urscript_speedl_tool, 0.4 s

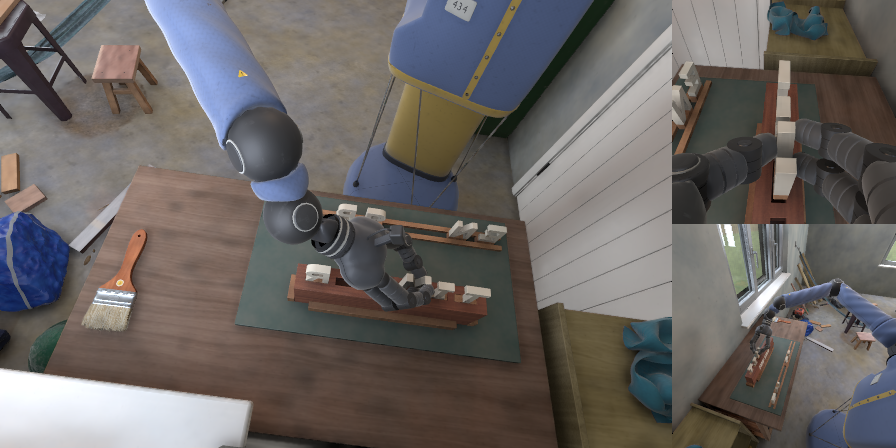R 187 566 185, 79 60 -13, -14 -2 -99, 9, tips 0 -16 176, 15 16 178, -15 16 178. Base. Camera 736, 8 89 45, 100 -8 0

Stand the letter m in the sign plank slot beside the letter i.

speedl(in_tool([-0.020, 0.000, 0.015, 0.00, 0.00, 0.00]), a=5)
rq_move(255)
set_thumb([0.000, 0.000, 0.000])
set_index([0.000, 0.000, 0.000])
set_middle([0.000, 0.000, 0.000])
set_base([0.000, 0.000, 0.000])
